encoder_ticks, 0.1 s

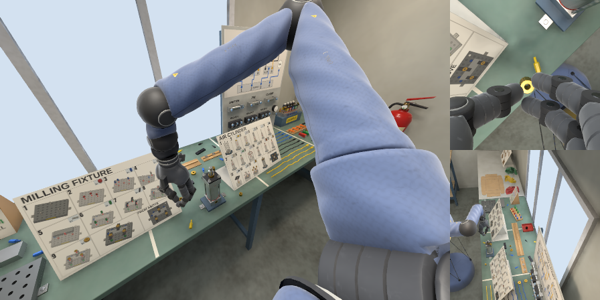R joints 125 27 -114 134 -64 17 -32, 534 -65 163, 0 0 -100, -70 -71 0, 2, tips 0 -13 175, 15 17 178, -15 6 175. Torso joints 639. Base. Camera 134 -46 633, 73 -39 -57, -47 -88 0
3471,2358,746,3568,1324,2244,1686,2,0,-13,175,15,17,178,-15,6,175,639,0,0,2048

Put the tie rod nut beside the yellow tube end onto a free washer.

3515,2403,739,3564,1305,2294,1676,0,0,-8,172,15,7,175,-15,7,175,640,0,0,2048
